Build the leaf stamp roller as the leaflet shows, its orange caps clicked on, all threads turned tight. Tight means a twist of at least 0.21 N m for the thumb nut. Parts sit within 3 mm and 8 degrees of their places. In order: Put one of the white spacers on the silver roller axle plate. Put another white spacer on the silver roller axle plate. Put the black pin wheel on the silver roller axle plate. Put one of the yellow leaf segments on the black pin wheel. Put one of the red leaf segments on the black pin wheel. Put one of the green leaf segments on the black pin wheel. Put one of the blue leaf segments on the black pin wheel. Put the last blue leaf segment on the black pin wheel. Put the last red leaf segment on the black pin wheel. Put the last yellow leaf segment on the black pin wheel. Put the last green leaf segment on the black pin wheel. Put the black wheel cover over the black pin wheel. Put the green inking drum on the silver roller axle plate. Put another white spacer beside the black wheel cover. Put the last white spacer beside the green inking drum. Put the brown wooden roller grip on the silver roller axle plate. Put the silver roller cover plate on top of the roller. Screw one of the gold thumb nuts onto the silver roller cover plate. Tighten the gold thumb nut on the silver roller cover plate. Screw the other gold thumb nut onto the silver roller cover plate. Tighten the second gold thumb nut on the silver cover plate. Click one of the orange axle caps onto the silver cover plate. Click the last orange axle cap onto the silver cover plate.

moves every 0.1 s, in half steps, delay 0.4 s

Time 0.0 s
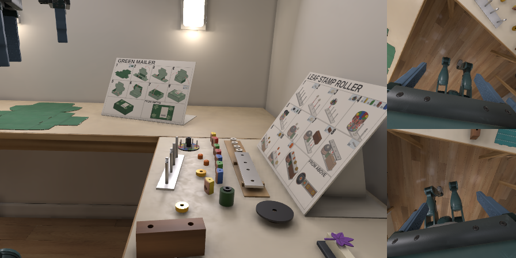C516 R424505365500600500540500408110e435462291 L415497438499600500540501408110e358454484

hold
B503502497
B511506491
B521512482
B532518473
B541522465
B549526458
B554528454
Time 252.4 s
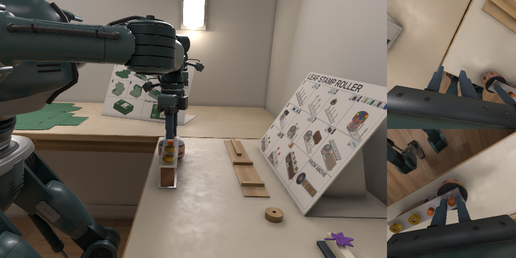C516 R483561450500600500524500597022e479497375 L485549498500600500524500403036e428487546

hold
R500500500500500500478
hold
R500502500
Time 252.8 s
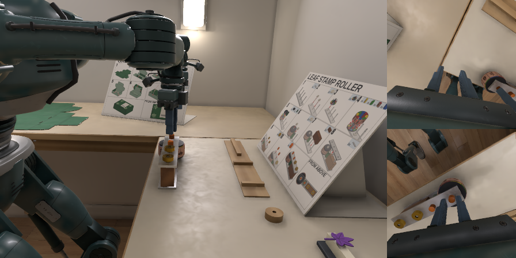C516 R483558450500600500525500597022e479495375 L485549498500600500524500403036e428487546

R500506500
R500510500
R500512500
R500516500
R500520500
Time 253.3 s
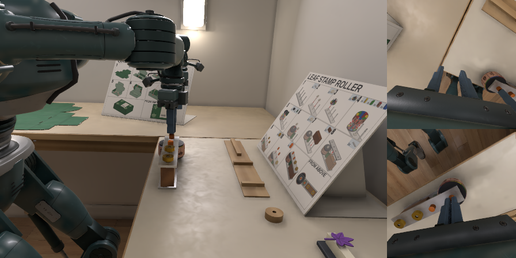C516 R483558450500600500525500597000e479495375 L485549498500600500524500403036e428487546

R500524500
R498528499
R499532497
R499538497
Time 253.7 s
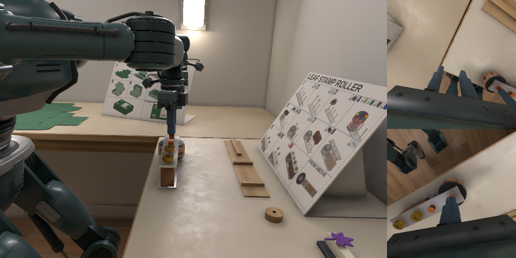C516 R483559450500600500525500597000e479496375 L485549498500600500524500403036e428487546

R499542497
R502502501499500502500
hold
L502500501
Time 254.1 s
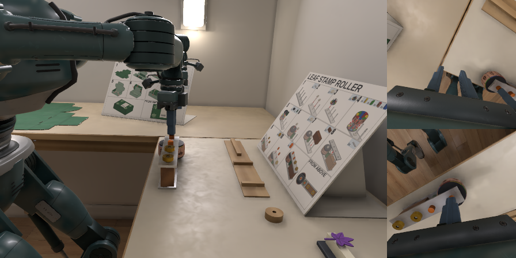C516 R483559450501600500525499597000e479496375 L485549497500600500524500403036e428487546

R497502498
hold
hold
R497488498499500502540
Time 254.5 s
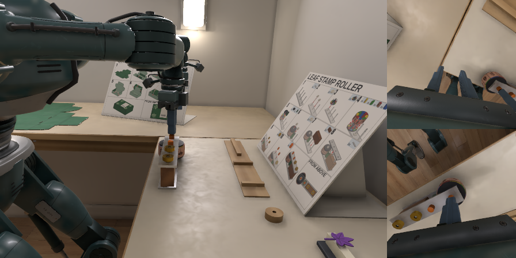C516 R483559451500600500525500597000e479496375 L485550498499600500524500403036e428487546

R498468496499500502540
R503438488500500500540
R504420473500500500537
R508426442
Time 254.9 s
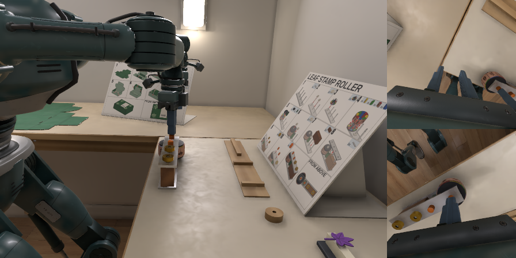C516 R483559451500600500525500597000e479496375 L485549498500600500524500403036e428487546

R512446414
R516462397
R516470395
R515474404
